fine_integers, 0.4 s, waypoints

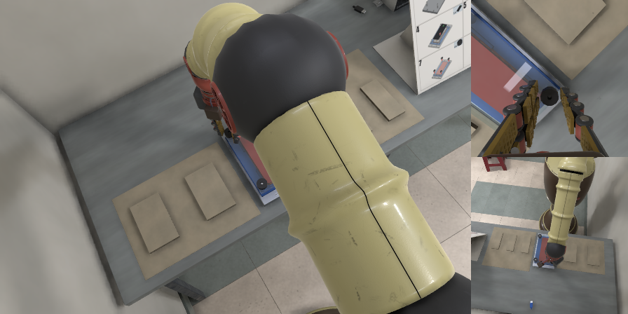R 601 -347 69, -1 0 -100, 95 31 0, 32. Base. Camera 236 -27 900, 33 -29 -90, -82 -55 -13
60083,-34741,6889,-18398,-25388,13,3184,0,0,0

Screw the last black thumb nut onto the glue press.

60087,-34782,6884,-22968,-21422,41,1690,1,1,1
